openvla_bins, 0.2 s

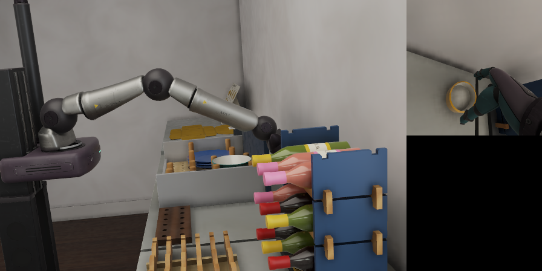R 316 175 1339, 8 98 19, 95 -2 -30, 96, tips 15 -13 123, 24 106 124, 7 106 125, -10 40 66, -21 39 60. Base. Camera 556, -8 -98 -19

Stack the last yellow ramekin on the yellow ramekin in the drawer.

128 130 128 128 128 128 255 128 128 128 128 128 128 128 128 128 128 128 128 128 128 128 128 128 128
